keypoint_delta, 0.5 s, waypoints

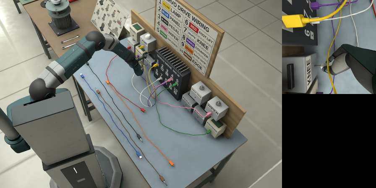R 12 1303 1194, 29 54 79, 7 82 -58, 5, tips 16 32 125, 16 59 126, 6 45 63. Base. Camera 2158, 0 80 59, 100 0 0

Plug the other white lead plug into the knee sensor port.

R506500504500503497499495503t501509498i502490497m500500500 B500500500
